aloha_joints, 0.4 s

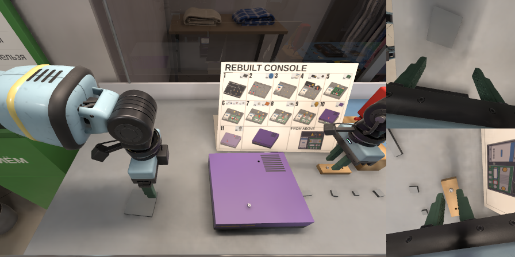R joints 124 70 -122 101 -89 70 -61, 450 -439 52, 0 1 -100, 100 0 0, 23. L joints 120 31 -105 122 91 -77 1, 374 100 111, 0 0 -100, 100 1 0, 85. Torso joints 457. Base. Head 0 47. Camera 161 0 523, 68 0 -74, 0 -100 0
[2.089, 0.543, -1.833, 2.136, 1.594, -1.349, 0.011, 0.78, 2.159, 1.226, -2.123, 1.763, -1.551, 1.227, -1.059, 0.21, 0.457, 0.000, 0.000, 0.000, 0.001, 0.829]

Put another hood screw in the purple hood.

[2.089, 0.543, -1.833, 2.136, 1.594, -1.349, 0.011, 0.78, 2.116, 1.211, -2.128, 1.745, -1.566, 1.184, -1.057, 0.21, 0.457, 0.000, 0.000, 0.000, 0.001, 0.829]
